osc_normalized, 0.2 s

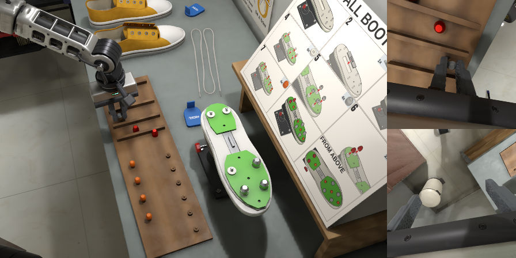R 321 -98 355, 0 0 -100, 0 100 0, 110. L 219 503 34, 0 0 -100, -89 -46 0, 16. Base. Camera 474 -176 873, -5 61 -79, 100 9 0

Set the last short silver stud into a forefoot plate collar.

[0.000, 0.000, 0.000, 0.000, 0.000, 0.000, -1.00, 0.087, -0.067, 0.202, 0.000, 0.000, 0.139, 0.99, 0.000, 0.000, 0.000]
